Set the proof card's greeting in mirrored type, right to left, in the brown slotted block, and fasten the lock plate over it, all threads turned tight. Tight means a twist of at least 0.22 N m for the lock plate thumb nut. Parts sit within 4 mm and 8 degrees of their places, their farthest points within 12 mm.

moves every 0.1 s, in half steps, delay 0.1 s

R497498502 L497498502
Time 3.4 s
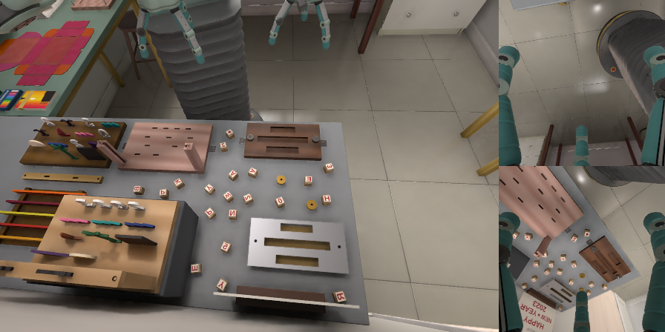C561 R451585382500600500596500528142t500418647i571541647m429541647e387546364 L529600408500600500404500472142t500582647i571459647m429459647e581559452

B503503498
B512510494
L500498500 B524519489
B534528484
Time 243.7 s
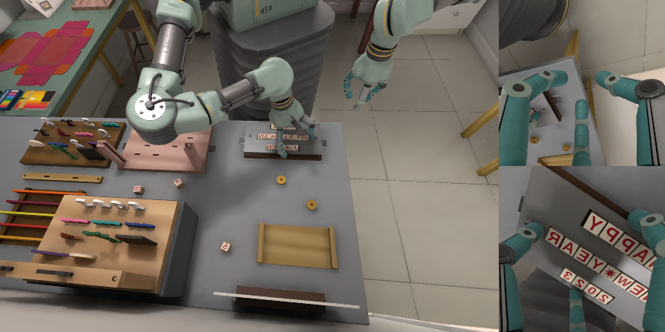C561 R524652359529596497405529510121t500437650i565526648m434527647e444589330 L572634376500600500598500518038t500527647i524487647m477486647e633567410

R497490502i508513499m493512499
R499482503t500489497i507513497m494512498
R498466501i503507499m498507499
R501450502i500502500m501503500
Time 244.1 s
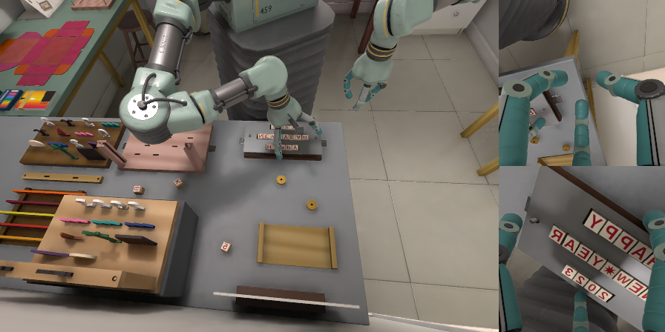C561 R523649359530595497405531511142t500419647i572542646m427542646e443588330 L572634376500600500598500518038t500527647i524487647m477486647e633567410

R499438503m502499500
R499438503
R499444503
R499464503i499500500
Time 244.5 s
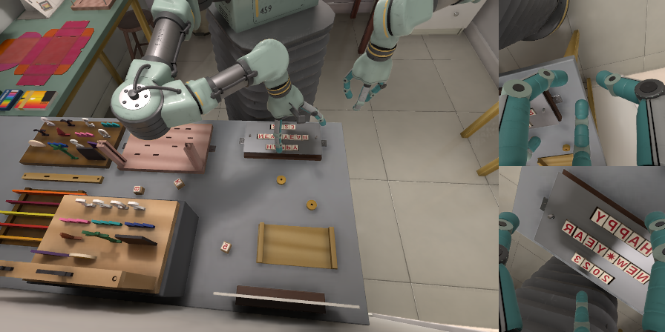C561 R523638359530595497405531511142t500418646i572541647m429541646e443581329 L572634376500600500598500518038t500527647i524487647m477486647e633567410

hold
hold
hold
B500499499
B499496490
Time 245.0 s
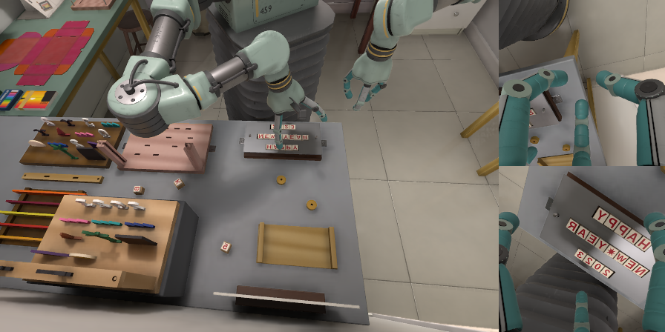C561 R523636359530595497405531511142t500418646i571541647m429541646e443580328 L572634376500600500598500518038t500527647i524487647m477486647e633567410

B497490473
R496498500 B495483456
B494478444
B493476438
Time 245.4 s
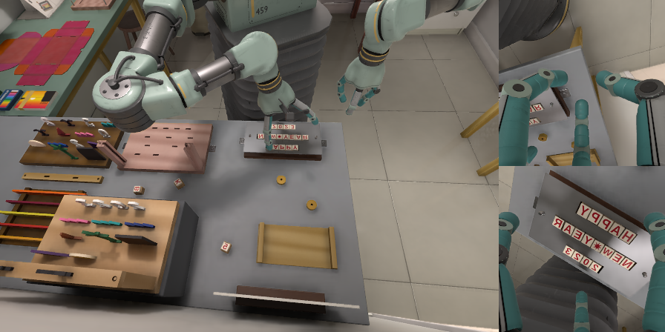C561 R511636357529595494407530519142t500418646i571541647m429541646e423580335 L561634370500600500600501509038t500527647i524487647m477486647e621567394

B494477440
B495480450
B496486465
B498494484
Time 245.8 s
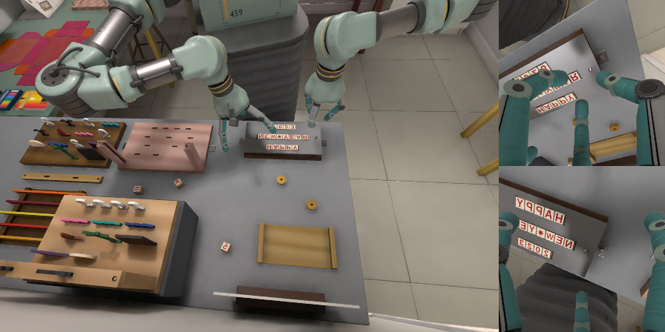C561 R484636355529595490411531534142t500418646i571541647m429541646e399580347 L536634360501600500600499493038t500527647i524487647m477486647e603567377

hold
hold
hold
hold
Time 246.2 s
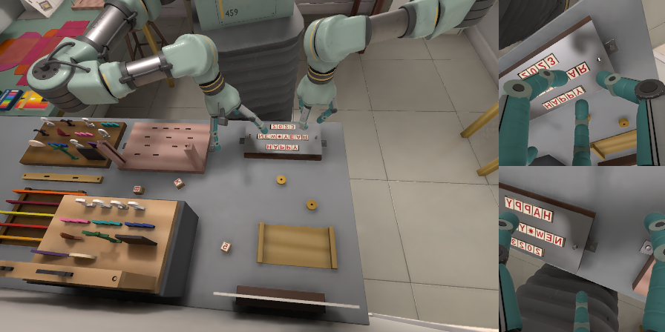C561 R484636356528595489411530535142t500418646i571541647m429541646e398580348 L535634360500600500600500492038t500527647i524487647m477486647e602567376

hold
hold
hold
hold
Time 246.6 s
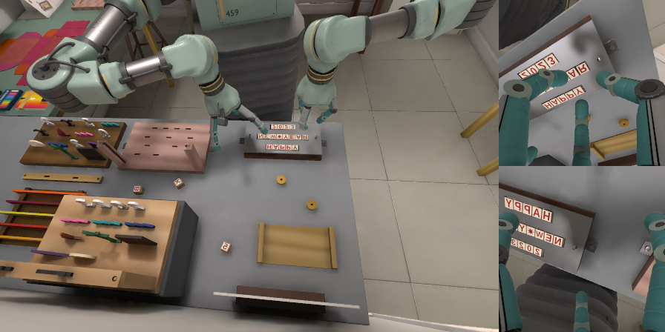C561 R483636356529595489412531535142t500418646i571541647m429541646e398580348 L534634360500600500600500492038t500527647i524487647m477486647e602567376

R509500495499494503500t500504500i497498500m504498500
R515504486497484506500t500513500i490494500m511494500
R529508471494470510500t500513500i490494500m511494500
R543512458492458514500t500510500i491495499m510494500
